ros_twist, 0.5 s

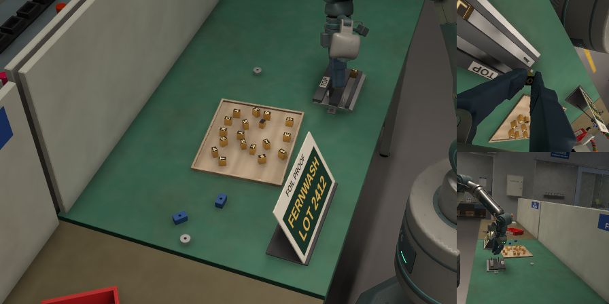R 317 -356 80, -4 40 -92, -10 91 40, 12. Base. Camera 547 1064 1225, 3 -71 -70, -100 -2 -3

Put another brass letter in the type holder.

twist: {linear: {x: -0.073, y: -0.109, z: -0.032}, angular: {x: 0.00, y: 0.00, z: -0.79}}
gripper: {position: 0.007}
cmd_vel: {linear: {x: 0.000, y: 0.000}, angular: {z: 0.000}}
